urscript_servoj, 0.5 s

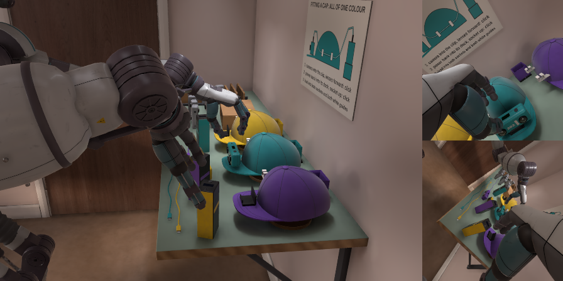R joints 113 80 -71 97 121 -71 -85, 694 -474 246, 43 1 -90, -1 100 0, 119, tips 21 -14 152, 30 130 154, 6 130 155. L joints 93 24 -58 105 24 -90 56, 829 -15 161, 24 2 -97, -97 5 -24, 40, tips 22 -29 153, 33 -89 155, 6 -89 155. Torso joints 402. Base. Camera 669 -1065 573, 9 92 -39, 100 -9 0
servoj([1.9763, 1.3996, -1.2416, 1.6855, 2.1202, -1.2323, -1.4838]) # right
rq_move(0) # right
set_thumb([0.021, -0.014, 0.152]) # right
set_index([0.030, 0.130, 0.154]) # right
set_middle([0.006, 0.130, 0.155]) # right
servoj([1.6308, 0.4208, -1.0169, 1.8283, 0.4129, -1.5649, 0.9782]) # left
rq_move(170) # left
set_thumb([0.022, -0.029, 0.153]) # left
set_index([0.033, -0.089, 0.155]) # left
set_middle([0.006, -0.089, 0.155]) # left
set_torso([0.402])
set_base([0.000, 0.000, 0.0000])

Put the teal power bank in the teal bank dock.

servoj([1.6633, 0.5878, -1.0001, 1.9473, 0.5907, -1.4113, 0.6495]) # left
rq_move(84) # left
set_thumb([0.021, -0.007, 0.153]) # left
set_index([0.030, -0.109, 0.155]) # left
set_middle([0.006, -0.109, 0.155]) # left
